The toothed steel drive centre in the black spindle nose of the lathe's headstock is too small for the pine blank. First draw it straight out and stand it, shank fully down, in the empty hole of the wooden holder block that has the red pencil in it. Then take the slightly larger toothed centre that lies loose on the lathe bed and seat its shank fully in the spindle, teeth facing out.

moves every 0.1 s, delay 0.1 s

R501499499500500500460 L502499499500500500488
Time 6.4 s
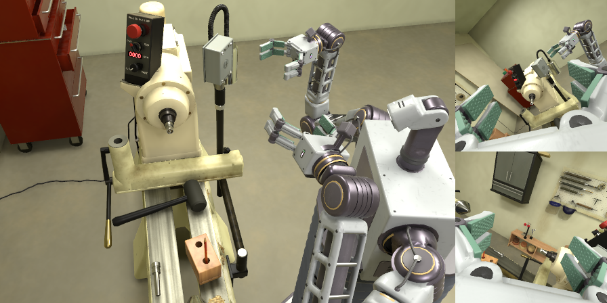C544 R535666522417506445445497583112e591761561 L540639420471507595591534525112e547718309

R500500499501500500460 L500501498500500499500
R497502499503500500460 L498503496501500498500
R490505498506499500460 L494509492503499495500
R483509497509499500473 L490515488504499492500
R478512496512499500500 L486520485505498489500e521527486
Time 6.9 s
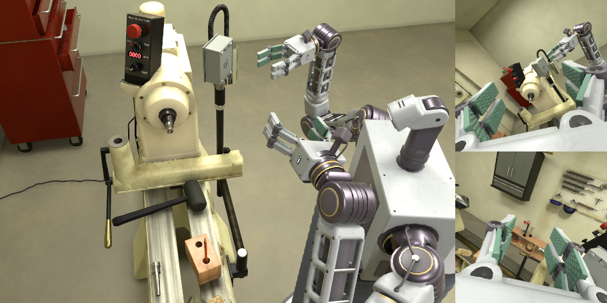C544 R532668521417510445444491583054e591761562 L538642418471506595592528527100e549721308

R475514496514499500500 L484523484506498488500e527529483
R474515496515499501500 L484525484507498487500
R473516497516499501500 L485526487507499486500e527528490
R472516497516499500500 L485526489506499486500e526525491
R472518496517499500500 L486527493506499485500
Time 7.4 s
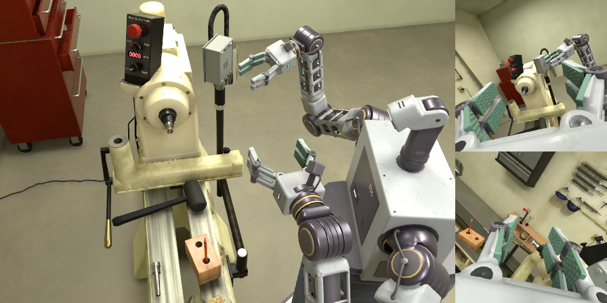C544 R517676519418524448443469576054e594758565 L529655410469501595595503531100e563736302

R472519496518499500500 L486529495507499484500
R473519496518499501500 L487530499508500484500
R474519495518499501500 L489530502508500483500
R474519494518498501500 L490529506507500483500
R475518494519498501500e497479510 L491529508506500483500
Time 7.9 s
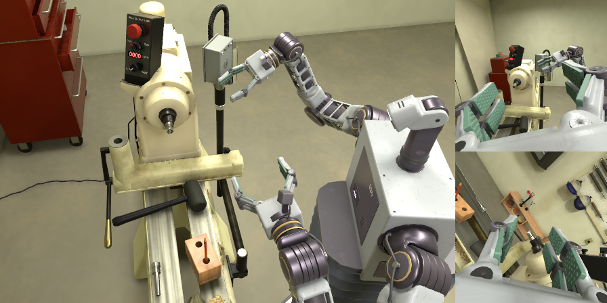C544 R502687516419539456441446560054e595749571 L521671409468497595591470530100e574750302

R476519494519499501500 L492529511507501483500
R476518494518499501500 L492528513507501483500
R476519494518499501500 L492527516506501483500
R477518493519499501500 L492526519506502483500
R477518492519499501500 L492525521506502483500
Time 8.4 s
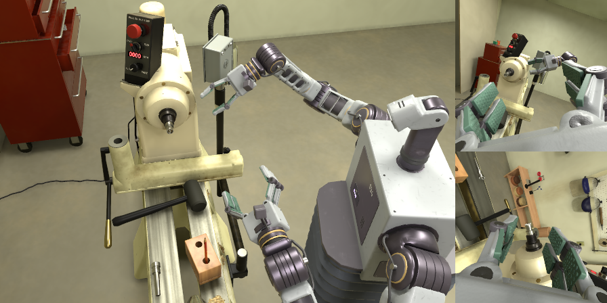C544 R488698513419551470441428537054e593738576 L516686416469495595577440522100e581757303

R476518492518499501500 L492525522506502483500e495510511
R476519492518499502500 L492524524506502483500
R476518491518499502500 L491523526506502483500
R476518491518499501500 L490521527505502483500
R476517491518500501500 L489520528505502483500
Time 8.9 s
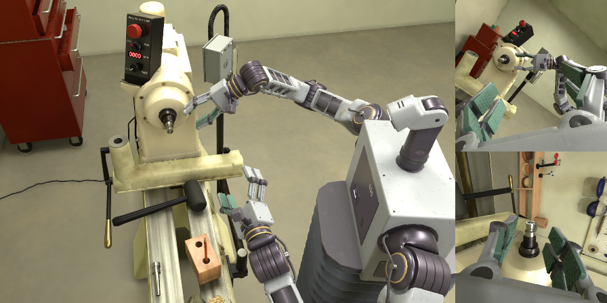C544 R474709509418556486442419509054e583734573 L510700430471492595554417510100e578762309

R479515491516500501500 L488519530505503483500
R483512493513499501500 L487518530505503483500
R489508495509499501500 L486517531504503483500
R494504497506500501500 L485516532503502483500
R498501498 L483514533503502482500
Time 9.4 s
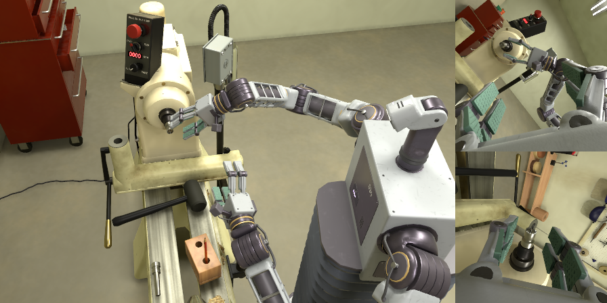C544 R464717505418557499443418489054e573735568 L502711446474492596525403499100e570767320

L480512533504503482500
L478511533504503482500
L476510532503502482500
L474509532502502483500
L472508532502503483500
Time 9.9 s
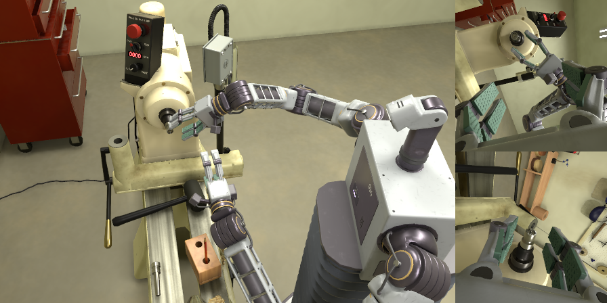C544 R463717505418557501444418488054e572735567 L489718464476494597492401491100e559770337

L469506532503503482500
L467504531502502482500
L465502530501502482500
L464501528501502482500
L468500524501501485500
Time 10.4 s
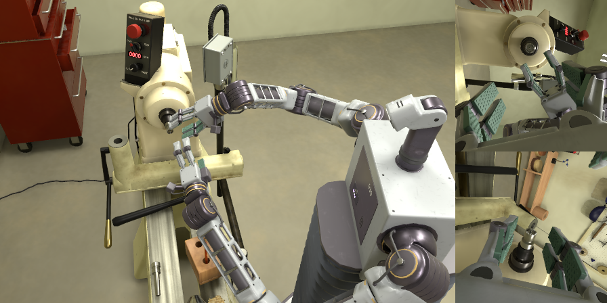C544 R463717506418557500444418488054e572735567 L471722481481496598460409489100e548766356

L473499520501501488500
L481498513501500491500
L488497506501500494500
L495497501
hold
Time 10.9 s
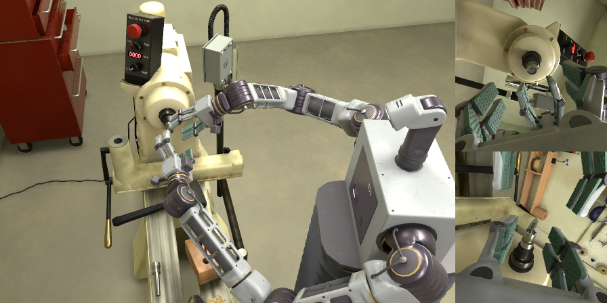C544 R463717506418557500444418488054e572735567 L460722490483498598444418488100e541760369

hold
hold
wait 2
R502498498 L501497498
R502497497 L502496497
L502496497
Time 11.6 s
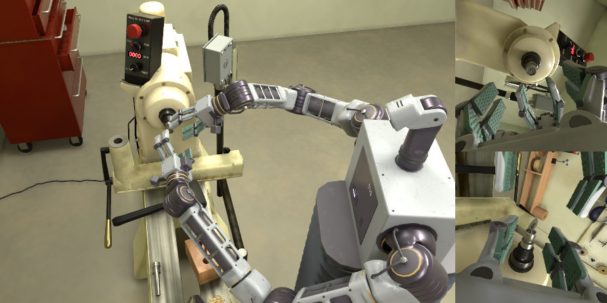C544 R464717505418557500444418488054e572735567 L460722490482498598444418488100e540759369

R502497498
hold
hold
R499500500
R495502501
R491505502
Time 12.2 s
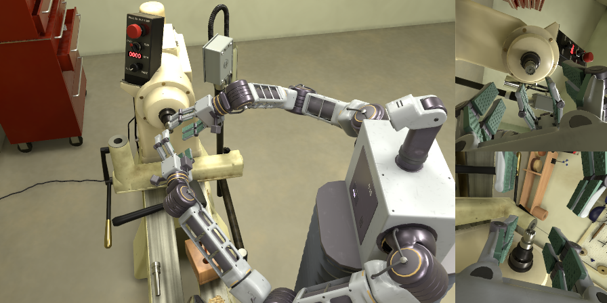C544 R463717505418557500444418488054e572735567 L460722490482498598444418488100e540759369

R488507503
R487507504
R488506504 L501498499
R490505503 L502497503
R492504503500500501460 L502497508
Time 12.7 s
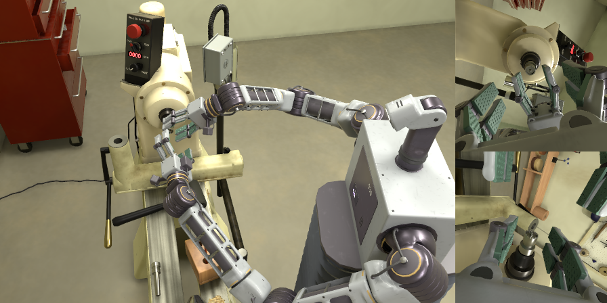C544 R457721507418557500444418488054e571736566 L460722490482498598444418488100e540759369

R495502501500499501460 L502496515
R498501500500500500460 L501495520e497493521
R501499500500500500460e497504496 L501495522e497492523
R501498499 L501496522e497492521
L500497519e497492519
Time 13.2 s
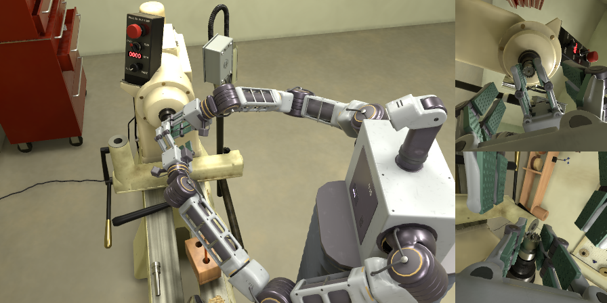C544 R454723509418557500444418488025e570737565 L460720499482498598444418488100e539757376

L500497517e498492518
L499498515
L499498514
L499498512
L500497510
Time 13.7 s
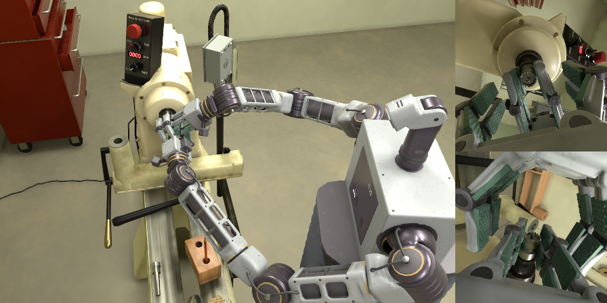C544 R454723509417556500444418488025e570738565 L458720509482498598444418488100e538753385

L501498505499499500500
hold
hold
L501498498500500500460
L501498498500500500460
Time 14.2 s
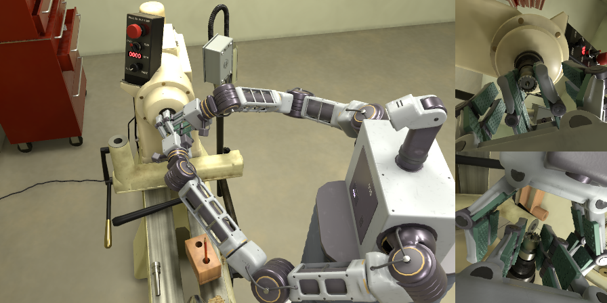C544 R454723509417557500444418488025e570738565 L458720512482499598444418488100e537751387

L501498498501500500460
L501498499501500500460
L502498499500500500460
L502498499500500500460
L502498500500500500460
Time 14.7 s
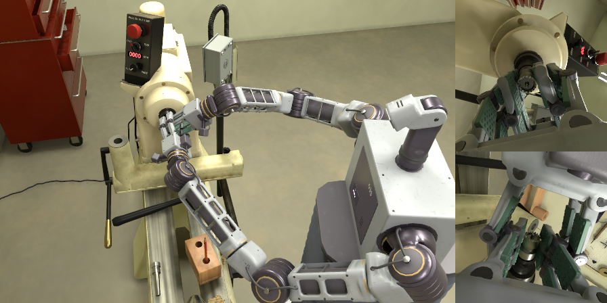C544 R454723509418557500444418488025e570738565 L458720512482498598444418488060e537751387

L502498500500500500460
L502498500500500500460
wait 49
R501498497 L502498498
R502498495 L503498496
R503498491 L503498492
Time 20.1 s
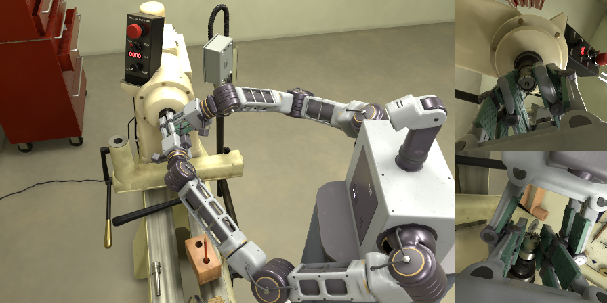C544 R454723509417557500444418488025e570738565 L458720512482498598444418488059e537751387

R503498488 L504498489
R504498484 L505498485
R505498480 L506498481
R506498475 L507498476
R507498471 L508498473
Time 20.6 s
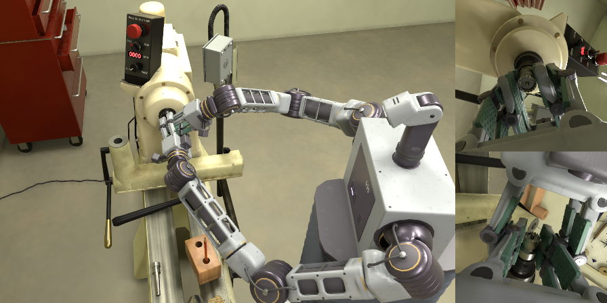C544 R454723509417556501444418488025e569738564 L458720511481498598444418488059e537753384

R507498469 L508498471
R506497474 L506497476
hold
L503498494
L503498497
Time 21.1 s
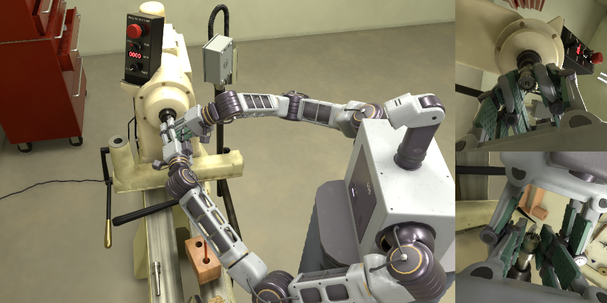C544 R455723501417556502444418488025e566739561 L459720504481499598443418488059e538755379

R502498495
R502498495 L502498497
R502498496
hold
hold
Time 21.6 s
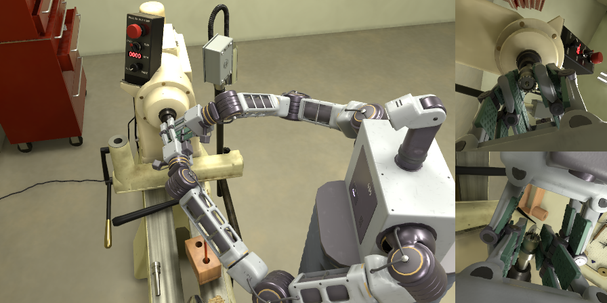C544 R455723501417556501444418488025e566739561 L459720504481499598444418488059e538755379

hold
hold
R501498495
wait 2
R502498496500499500500
hold
L502498497
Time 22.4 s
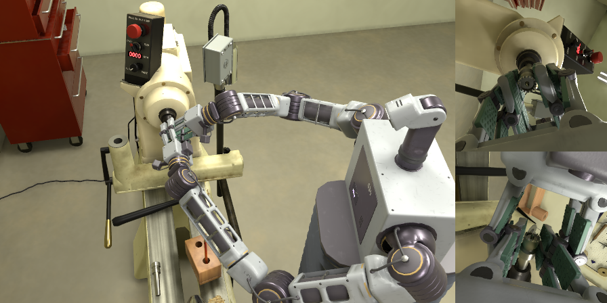C544 R455723501417556501444418488025e566739562 L459720504482498598444418488059e538755379

hold
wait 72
L502498497500500501539
hold
hold
hold
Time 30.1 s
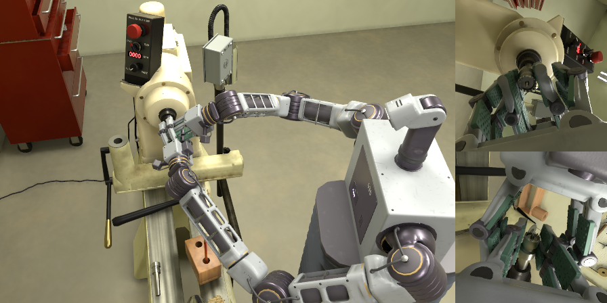C544 R455723501417556501444418488025e567739562 L459720504481498598444418488085e538755379

hold
hold
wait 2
L503498494
L505498482
R502498494 L507498468
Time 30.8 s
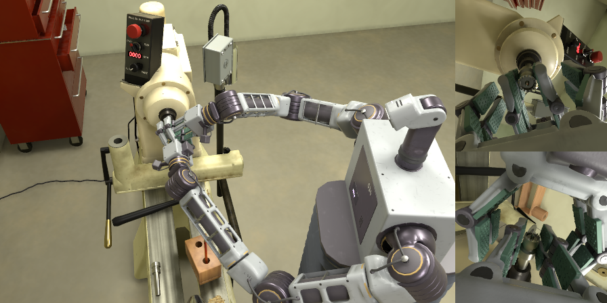C544 R455723501417556501444418488025e567739562 L460720503482498598444418488099e538755379

R503498490 L509498458e507513473
R504498483 L511497453501501500500
R506498474 L514498451504502501500
R508498464 L517497449507504502500
R511498455 L520497445511505503500
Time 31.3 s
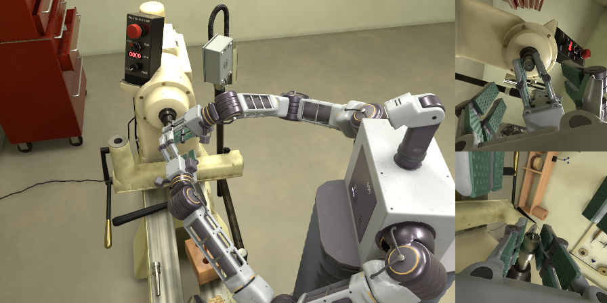C544 R455723501417556503444418488025e565739560 L464720484482497598444418487098e543763363

R512498451497497500500 L523496442514506504500e531529489
R514501450494497499500 L525497443515506504500e533529496
R515506452490497498500 L526496446516507504500
R515513460485497496500 L526494451517507505500
R511515478483499496500 L525492460517507505500
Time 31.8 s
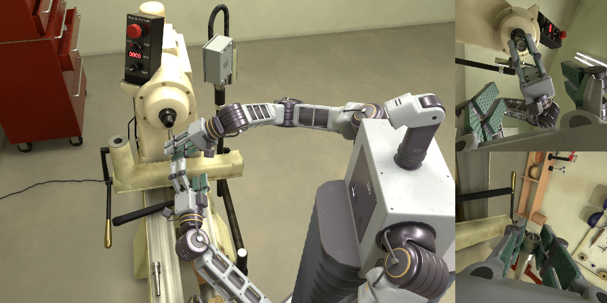C544 R460725482418557497443418493025e559742553 L476720456492474596448419474099e561777354

R511517484482500496500 L526489470517507506500
R511516485482500496500e509522492 L528485475518506506500
R511514482482499496500 L529480476519505506500
R510512480482499496500 L530475478519505507500e517511525
R510511478482500496500 L530470483518504508500e512508529
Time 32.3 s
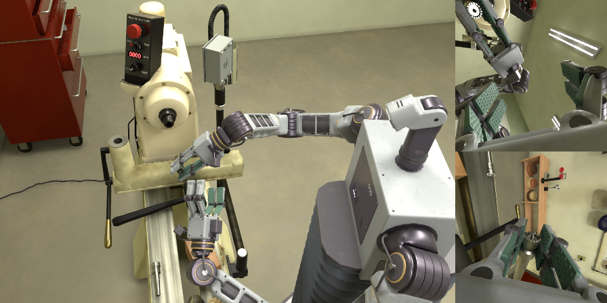C544 R465734471423560477437425518025e564752550 L490714439506446584453424454098e575786358

R509510478482500496500 L530464491517502508500
R508509481482499496500 L529458501515501508500
R508509484482499497500 L527456510512500507500
R508509485482500497500 L525455517509499507500
R508509485482500496500 L523454520507498507500e488493527
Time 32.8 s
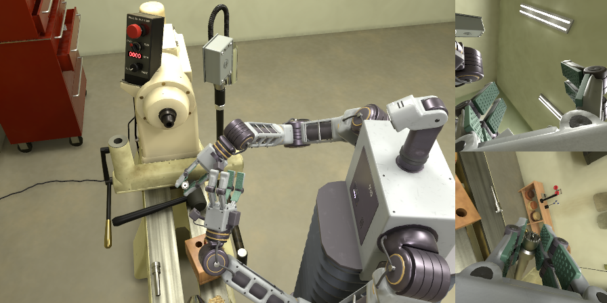C544 R470740461428554457431440540025e571762547 L505695436517427566462433436098e579788372

R507508485482499496500 L521453520505496507500e484490525
R507508484482499496500 L519452521502495507500e479488518
R508508484482499496500 L518452520499495507500e473484510
R508509483482500496500 L517451518497494507500
R509510482482500496500 L517450514496493507500
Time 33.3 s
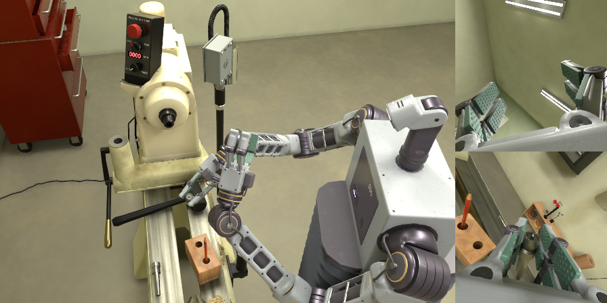C544 R473746453433543439426463556025e579772543 L515671448523426563475433430099e569783382

R509511481482500496500 L516451510494492506500
R510511480482499497500 L516450506491492507500e454466479
R509510481483499497500 L515452501490492507500e455462479
R508508484485500497500 L513458497490492506500e461461478
R507506487488500497500 L510466495491493504500e469465477
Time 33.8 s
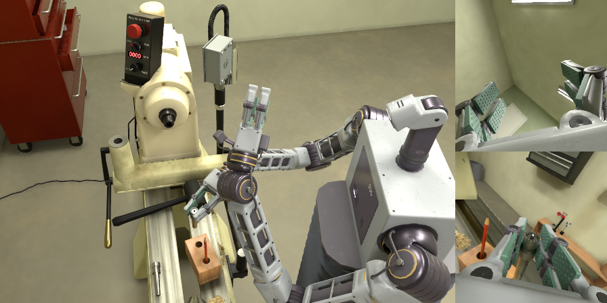C544 R477752444436525427423488563025e590781536 L523645455523438575493422438099e547767375

R506503491492500498500 L507476495494495503500e479473482
R504502494496500499500 L505486496497497502500
hold
L502497500
L501499500500500500500
